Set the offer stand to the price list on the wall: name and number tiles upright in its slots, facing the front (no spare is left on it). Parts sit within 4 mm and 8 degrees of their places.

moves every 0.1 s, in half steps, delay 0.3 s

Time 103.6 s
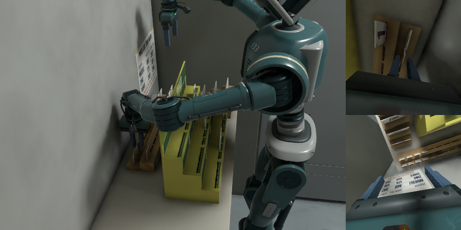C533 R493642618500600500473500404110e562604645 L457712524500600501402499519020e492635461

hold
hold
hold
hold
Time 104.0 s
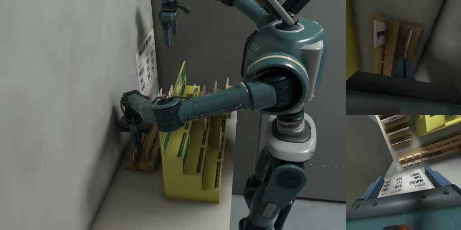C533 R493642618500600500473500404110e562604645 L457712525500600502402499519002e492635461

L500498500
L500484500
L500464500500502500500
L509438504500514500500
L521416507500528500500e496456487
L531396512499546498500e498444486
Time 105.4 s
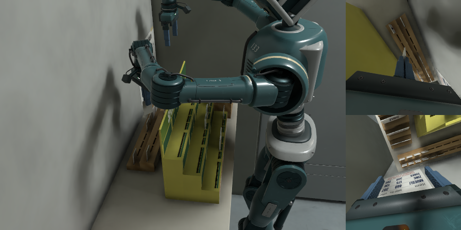C533 R493642618500600500473500404110e562604645 L474660531499600501452499588002e493610457

L561408516500568500500e509454518
L573434514498568499500e511458516
L587460512498570499500e512460513
L593492511498568499500e508476512
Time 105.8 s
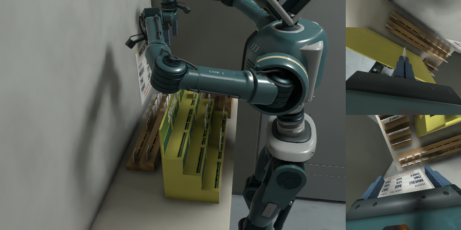C533 R493642618500600500473500404110e562604645 L486637534500600501503499600002e495600461

L596518510496568499500e501494518
L595552510495570497500e492520529
L587580514495568497500e485538535
L581596514495566497500e486544544
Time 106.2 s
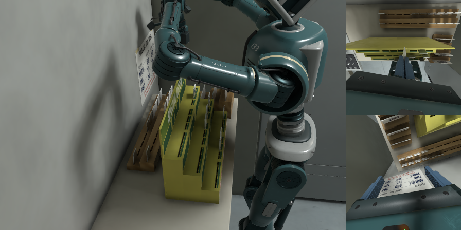C533 R493642618500600500473500404110e562604645 L506634537499600498554503584002e496594465

L577602513495564497500e487550549
L573604514497564497500e490556553
L570606513496564495500e496556557
L568610512494564495500e502558564
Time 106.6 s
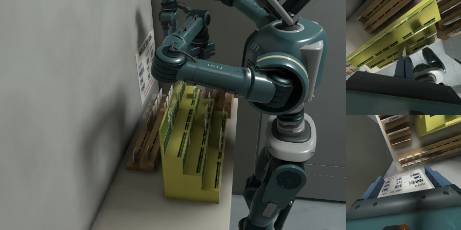C533 R493642618500600500473500404110e562604645 L524654539499600494589504546002e493604475

L562610511494562495500e505560561
L546608508496550495500
L526600505497536497500
L513580502499520498500
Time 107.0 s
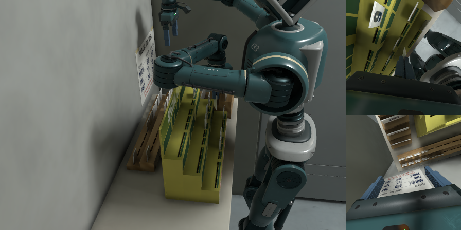C533 R493642618500600500473500404110e562604645 L539679542498600490600501499002e493617489

L504554501
L500530500
L498512499
hold
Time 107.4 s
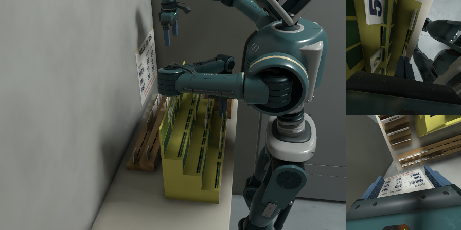C533 R493642618500600500473500404110e562604645 L543696543499599489598499481002e495627493

L500500500
hold
hold
L500500500
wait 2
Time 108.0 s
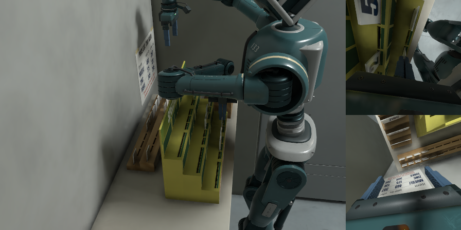C533 R493642618500600500473500404110e562604645 L543698543499599490598500482002e495628493

L500506500
L502510499499502502500
L502508499
L501506502
L499506502502500499500
L498508499506500498500
L499508496510500497500
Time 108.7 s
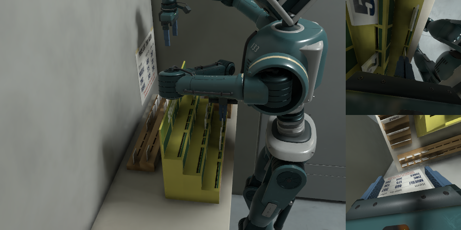C533 R493642618500600500473500404110e562604645 L543700543497599489598500481002e495629494

L500508494510500497500
L500508494510500497500
L499508496510500499500
L499510498
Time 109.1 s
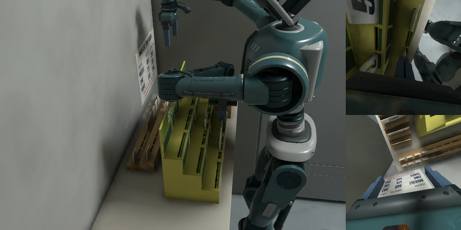C533 R493642618500600500473500404110e562604645 L543701542499600494598500481002e494630491

L499512498
L500512500
L500500500
hold
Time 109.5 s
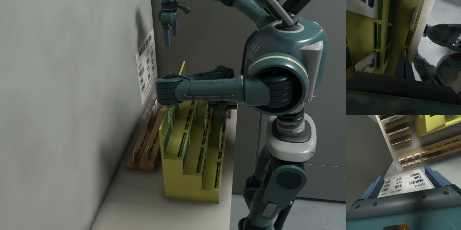C533 R493642618500600500473500404110e562604645 L543703542500600500598500481002e494632488

hold
hold
hold
hold
R500502500500502500460 L500500500500500500518
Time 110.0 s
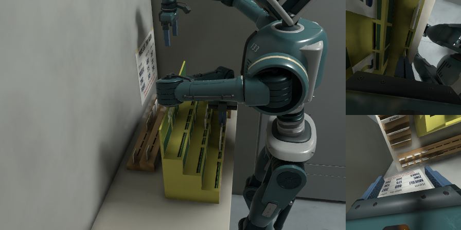C533 R493642618500600500473500404110e562604645 L543704542499600499598500481002e494632488

R494508495500512500460
R487518491500524500460 L500496500
R479538485500540500460 L499476498
R474558481500554500460 L496452495500498500500
R472572477500562500460 L484428473499488498500
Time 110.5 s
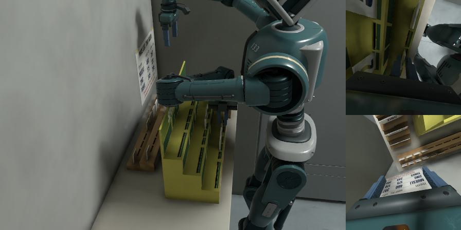C533 R492643617500600500465500406090e561604644 L543703542499600499598500481020e494631488

R471584473500566500460 L470412448499476498500
R468590470502568499460e468528482 L458410427500472500500
R469592472502568499465e469524480 L448416415500470500500
R469594473500568500500 L441422411500470500500
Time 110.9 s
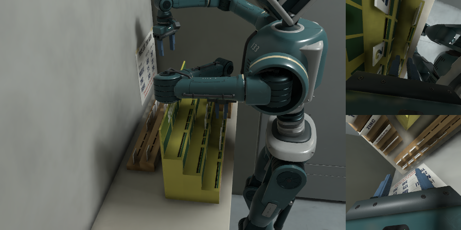C533 R486659612500600500427500432054e555610642 L539689536500600499599500490020e491623479

R469594473501568502500 L437428410500468500500
R471594473501566502500 L436432408500468500500
R472594475500566500500 L438432401499470498500
R475590478500566500500 L447436395498470499500e574486366
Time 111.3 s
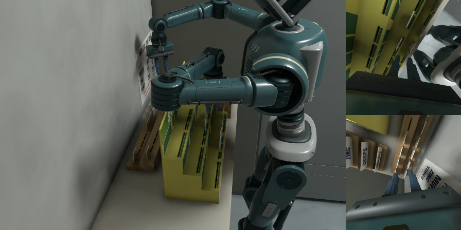C533 R479680605501600500403501478019e547617637 L527671517500600500599500513020e494613449

R479582483501560502500 L456442390498468501500e586494379
R485564490501544502500 L469446384498468501500e596508387
R490544495501526502500 L483450376498468499500e608518398
R495524497501512502500 L496456372498468499500
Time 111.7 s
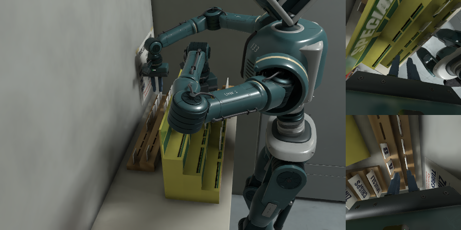C533 R473700600501600500403501526019e541627630 L515657494500600501593500536020e510610419

R500512500500506500500 L506462376498470499500
L512470390498472501500
L513478407500476500500
L512482419499478498500
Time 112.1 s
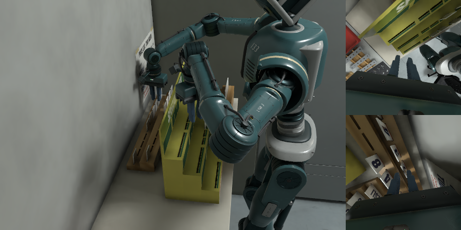C533 R472707600500600500408500539019e539631628 L514647468500600501582500557020e535616399

Re501500502 L509484437498480499500e562508484
Re501500502 L507488452498484499500e551490489
L507490460498486499500e546488493
L505494474498490501500e528496496
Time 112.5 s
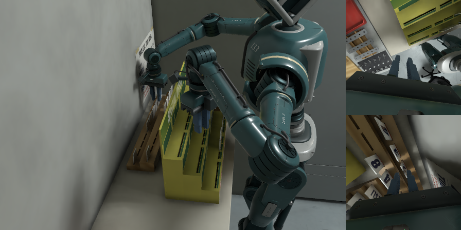C533 R472707600500600500408500539019e539631628 L516643450500600501572499570020e553622393

L501498489e512498499
Le502498499
hold
hold
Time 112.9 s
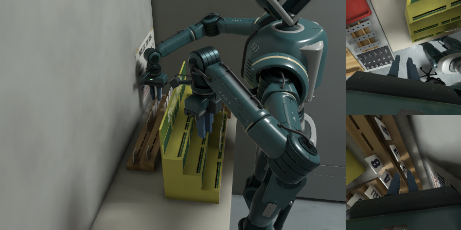C533 R472707600500600500408500539019e539631628 L517641445500600500567500575020e559621392

R495510497501476502500
R491520496502458501500
R493524498502468499500
R498524499500488500500
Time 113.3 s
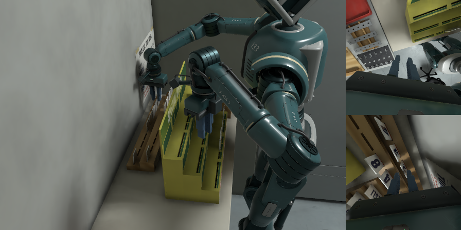C533 R472707600500600500405500532019e539631627 L517641445500600500567500575020e559620392

R500518500
R500510500501500502481
hold
hold
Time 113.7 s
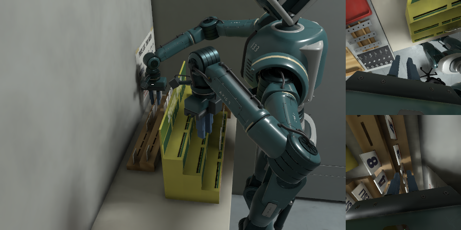C533 R471712599500600501402500518019e538634625 L517641445500600500567500575020e559620392

hold
hold
hold
hold
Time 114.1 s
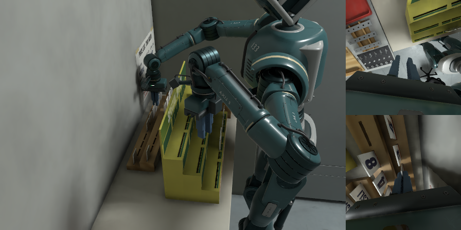C533 R471713599499600501402499518002e538634625 L517641445500600500567500575020e559620392

hold
R500496500
R500482500
R502464499499498498500e500476506
R508442498499482498500e506464515
R515424494500462500500e510458520
R525406486500446500500e518450526
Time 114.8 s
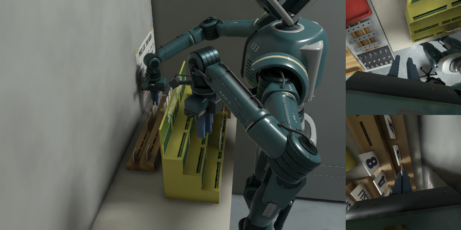C533 R471710599499600501402499518002e538632626 L517641445500600500567500575020e559621392

R534392480499436498500e519444524
R536382473499430498500e521446521
R535378469499428498500e518444513
R535380469499428498500e514444506
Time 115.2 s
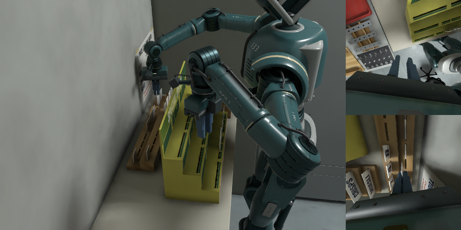C533 R475692597499600501401499486002e542621632 L517641445500600500567500575020e559620392

R535380469499428498500e513448502
R536380467499428498500e510450497
R538386466499428498500e508452493
R542394465499428498500
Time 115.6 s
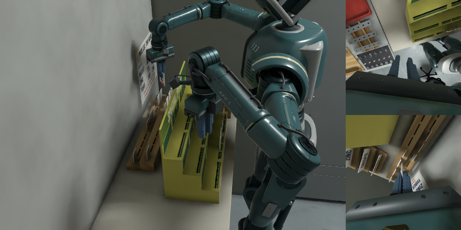C533 R483665591499600501423500437002e546609634 L517641445500600500567500575020e559620392

R550406463499428498500
R562428461499430498500
R573454458498430499500
R583486457496430501500e518494513
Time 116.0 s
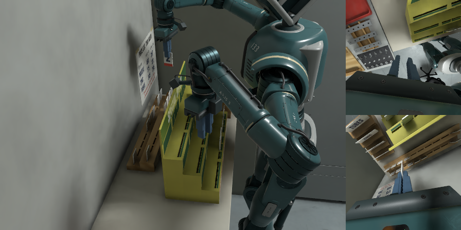C533 R492641583499600500468500405002e548599633 L517641445500600500567500575020e559620392

R589514456496430501500
R589548454494430502500
R585578455494432500500
R579596456494434500500
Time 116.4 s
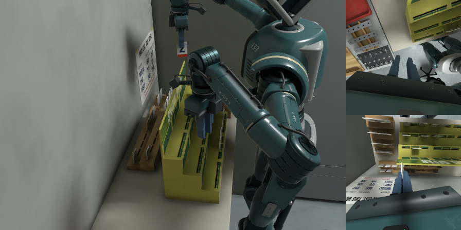C533 R509633574499600499521499402002e552598636 L517641445500600500567500575020e559621392

R573604458494436502500
R567608460495440504500e488550503
R564610463495440506500e484554496
R557604467495440506500e481562491
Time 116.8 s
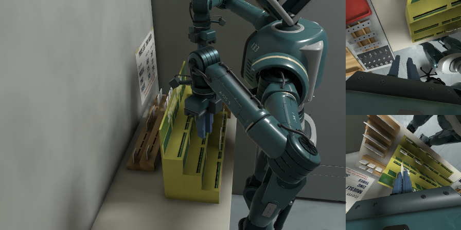C533 R527651565499600495567497426002e551609638 L517641445500600500567500575020e559621392

R550598471495444504500e482562489
R534578480497458503500 Le500498500
R518554491497474503500
R507528496499486502500
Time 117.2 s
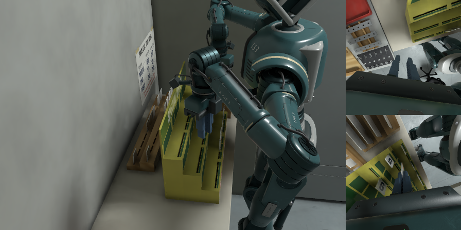C533 R540674557498600492593498464002e547622637 L517641445500600500567500575020e559621392

R504512499
hold
R500502500
hold
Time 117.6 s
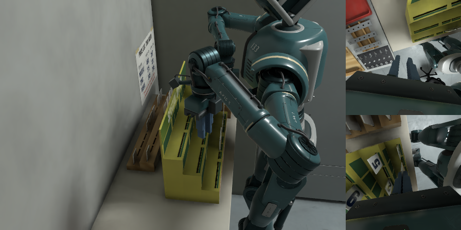C533 R544685555498599490598500482002e546626636 L517641445500600500567500575020e559621392

hold
hold
R495510497498500501500
R491522496
R493538498
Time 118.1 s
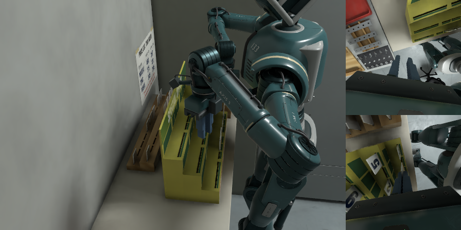C533 R544685555498599490598500482002e546627636 L517641445500600500567500575020e559621392

R498548499
R500544500
R502532499
R500518500
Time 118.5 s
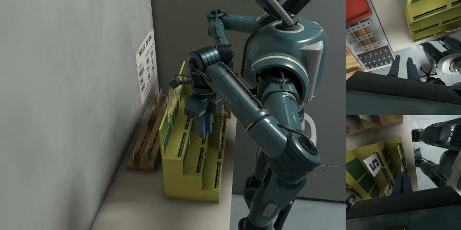C533 R543692554498599489598500482002e546632635 L517641445500600500567500575020e559621392

R500508500
hold
hold
R500500500
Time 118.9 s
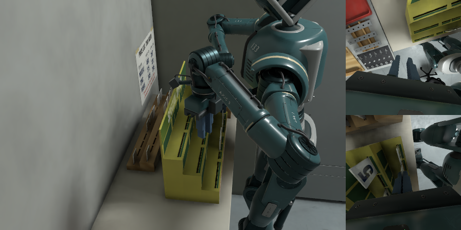C533 R543698554498599489598500482002e547635635 L517641445500600500567500575020e559621392

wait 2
R500502500
R501508502
R501510502501500502500
R501508504
R501506504
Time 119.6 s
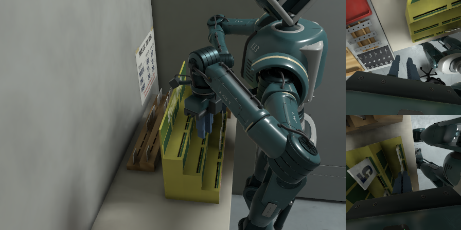C533 R543699554498599489598500482002e547635635 L517641445500600500567500575020e559621392

R501506502502500499500
R499508498506500498500
R499508496510500497500
R499508496510500497500
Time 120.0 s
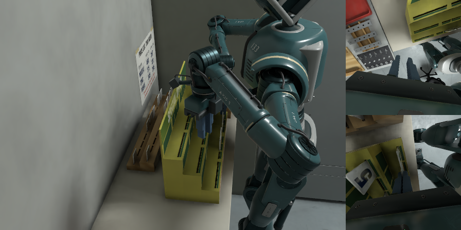C533 R543700555497599490598501482002e547636635 L517641445500600500567500575020e559621392

R499508496510500499500
R499508496510500499500
R499510498
R500510500502500499500
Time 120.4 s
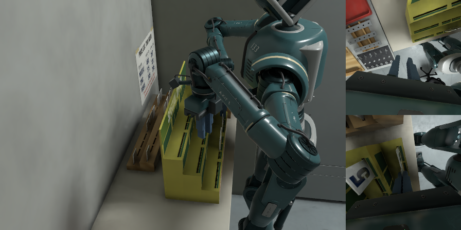C533 R543702554499600497598501482002e543637630 L517641445500600500567500575020e559621392

R500510500
hold
R500500500
hold
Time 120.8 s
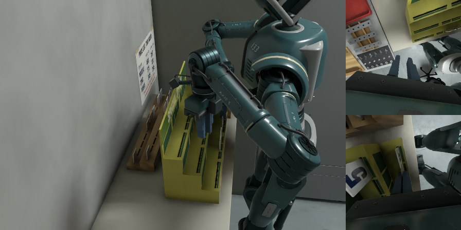C533 R543704554499600500598501482002e541638628 L517641445500600500567500575020e559620392

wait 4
R500500500500500500518
hold
hold
hold
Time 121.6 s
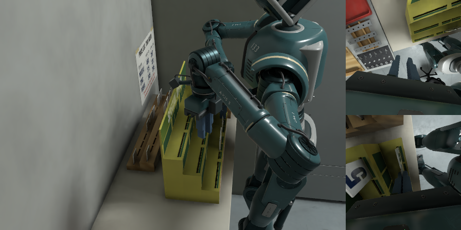C533 R543704554499600500598501482003e541638629 L517641445500600500567500575020e559621392

R499496498
R499476498
R498450501500506500500
R489424505500530500500
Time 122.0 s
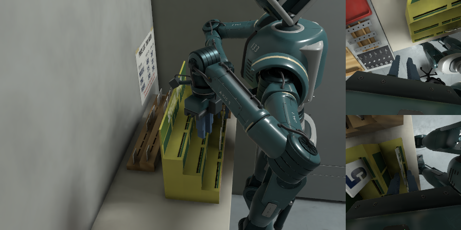C533 R543704554499600500598501482020e541638628 L517641445500600500567500575020e559621392

R478406510500556500500
R465396516502568499500
R452394522501572498500
R441394525499574498500
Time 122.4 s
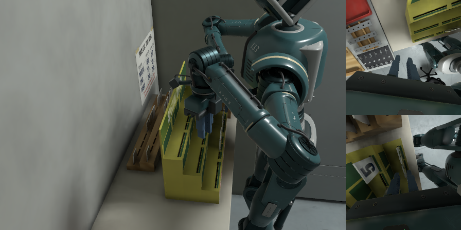C533 R541691554499600500594501466020e541630630 L517641445500600500567500575020e559621392

R435396527500576500500e516434512
R429400529500576500500
R425406530500574500500
R420416533500572500500
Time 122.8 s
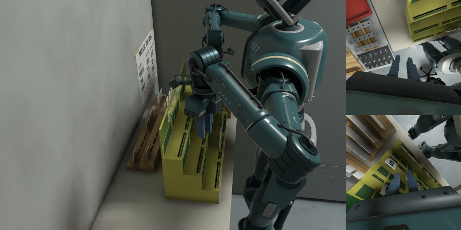C533 R530667559500600500563500422020e544616634 L517641445500600500567500575020e559621392

R412432536502572499500
R401466539502572499500
R393500541500574500500
R407540537500574500500e484512488
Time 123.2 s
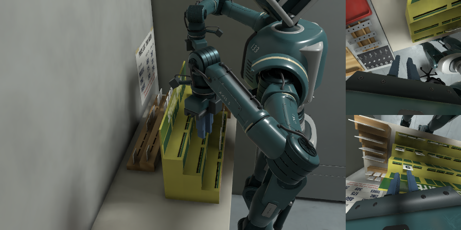C533 R514648566500600500511500401020e545607633 L517641445500600500567500575020e559621392

R425570534501572502500e485524492
R438592530502572501500e489538497
R447604526502572501500e488544495
R451610525501572502500e488546493
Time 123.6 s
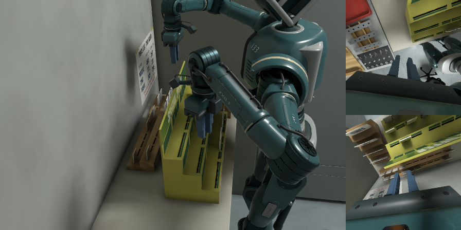C533 R493650574501600500456500410020e542609630 L517641445500600500567500575020e559620392

R453612526501574502500
R457612523501572502500
R459614522501572502500
R459612522500570500500
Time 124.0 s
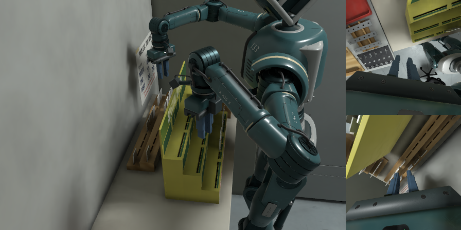C533 R481672580501600500415500447020e539619628 L517641445500600500567500575020e559620392

R462606519500564500500e483550470
R472586512502546501500
R483564507502528501500
R492538502501512502500
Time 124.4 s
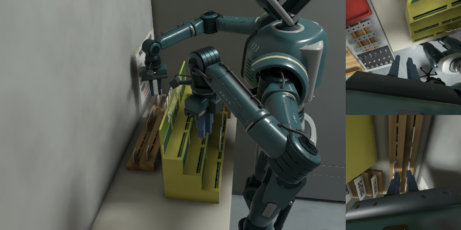C533 R471696585501600499400501499020e535631622 L517641445500600500567500575020e559620392

R496516501501504502500
hold
hold
hold
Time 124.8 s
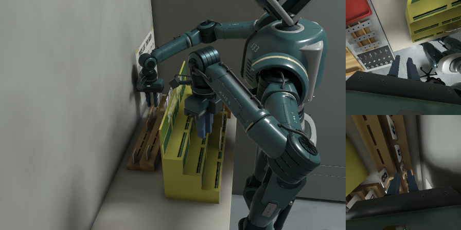C533 R468707586501600500402501518020e534635619 L517641445500600500567500575020e559620392

R502514499
R504524499501500502500
R502524499
R500520500
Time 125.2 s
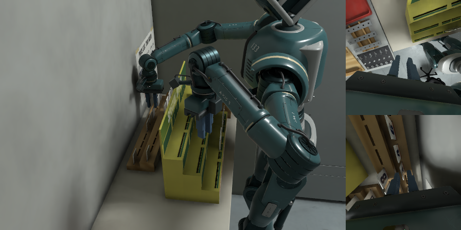C533 R468709586500600500402500519020e534636619 L517641445500600500567500575020e559620392

R500514500
R500506500502500499480
hold
R500500500
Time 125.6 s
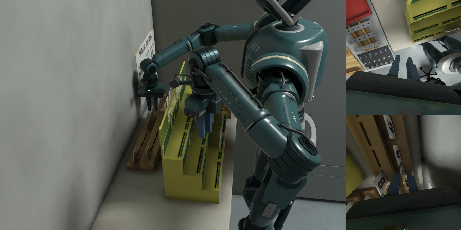C533 R468713586499600500402499519020e534638618 L517641445500600500567500575020e559620392

hold
hold
hold
R500498500
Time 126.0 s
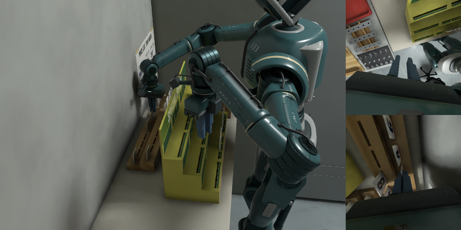C533 R468713586500600501402499519002e534638618 L517641445500600500567500575020e559620392

R500482500
R502464499500498500500
R511446501500484500500e506466521
R519432501500466500500e510458528
R527418492499448498500e512458528
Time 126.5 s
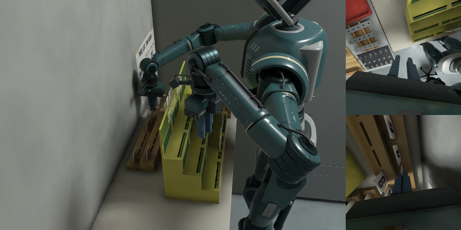C533 R468709586499600501402499518002e534637619 L517641445500600500567500575020e559620392

R529412479499434498500e510456522
R527408463499430498500e505450511
R523404452499430498500
R522404446499430498500
